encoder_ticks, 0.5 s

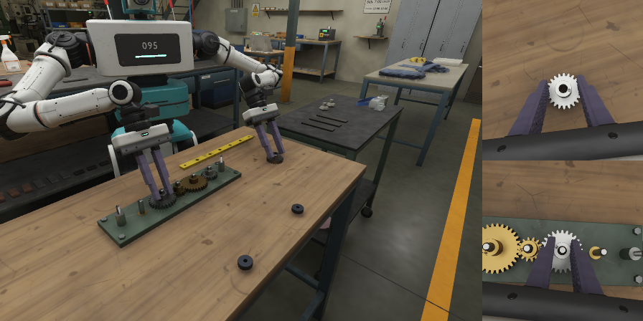R joints 59 32 -65 108 -134 87 50, 534 -99 47, 44 12 -89, 25 -97 0, 23. L joints 23 65 -37 132 -147 81 65, 457 314 32, 56 10 -82, 18 -98 0, 44. Torso joints 379. Base. Camera 1112 -204 443, -76 44 -48, 49 87 2
2724,2415,1309,3273,526,3037,2618,23,2307,2788,1623,3552,380,2969,2783,44,379,0,0,2048

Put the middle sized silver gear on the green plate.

2723,2415,1308,3273,525,3036,2618,44,2306,2792,1625,3553,384,2964,2778,0,379,0,0,2048
